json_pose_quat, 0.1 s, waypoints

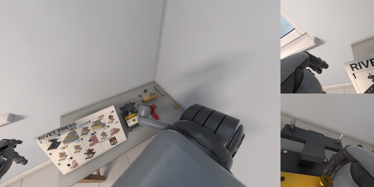R 445 -335 842, 12 14 -98, 79 -62 1, 21, tips 16 29 123, 25 67 125, 6 66 123, -13 40 66. L 557 266 1057, 0 -1 -100, -98 -18 0, 96, tips 17 13 122, 29 -106 123, 6 -107 125, -18 -107 121. Base. Head -44 47. Camera 107 -58 1546, 49 -48 -73, -70 -71 0
{"right": {"position": [0.445, -0.335, 0.842], "rotation": [0.037, -0.896, -0.435, -0.085], "gripper": 0.021, "thumb": [0.016, 0.029, 0.123], "index": [0.025, 0.067, 0.125], "middle": [0.006, 0.066, 0.123], "ring": [-0.013, 0.040, 0.066]}, "left": {"position": [0.557, 0.266, 1.057], "rotation": [0.004, 0.769, -0.640, 0.006], "gripper": 0.096, "thumb": [0.017, 0.013, 0.122], "index": [0.029, -0.106, 0.123], "middle": [0.006, -0.107, 0.125], "ring": [-0.018, -0.107, 0.121]}, "base": [0.000, 0.000, 0.000], "head": [-0.774, 0.814]}

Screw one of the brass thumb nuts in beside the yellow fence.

{"right": {"position": [0.446, -0.334, 0.842], "rotation": [0.035, -0.903, -0.419, -0.086], "gripper": 0.003, "thumb": [0.021, 0.064, 0.108], "index": [0.024, 0.049, 0.119], "middle": [0.006, 0.051, 0.117], "ring": [-0.013, 0.040, 0.062]}, "left": {"position": [0.557, 0.267, 1.057]}, "base": [0.000, 0.000, 0.001]}
